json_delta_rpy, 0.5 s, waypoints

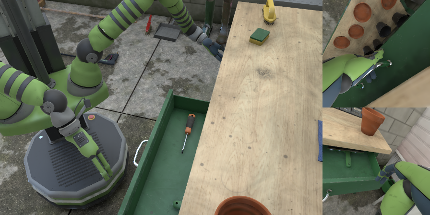R 626 74 204, -3 9 -100, 98 18 -1, 118, tips 15 -28 141, 23 110 144, 6 110 144. L 268 895 107, 87 38 31, -28 -12 95, 0, tips 73 -112 91, 23 -80 122, 4 -84 129. Camera 1204 50 1050, -60 28 -75, 46 89 -4

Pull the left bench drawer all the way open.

{"right": {"position": {"x": -46.2, "y": 46.0, "z": -31.7}, "rotation": {"roll": 8.4, "pitch": -3.4, "yaw": 15.6}}, "left": {"position": {"x": -59.4, "y": -58.8, "z": 1.3}, "thumb": {"thumb_x": -0.3, "thumb_y": -0.4, "thumb_z": -0.2}, "index": {"index_x": -0.6, "index_y": 1.7, "index_z": -1.0}, "middle": {"middle_x": 0.0, "middle_y": 0.2, "middle_z": -0.1}}}
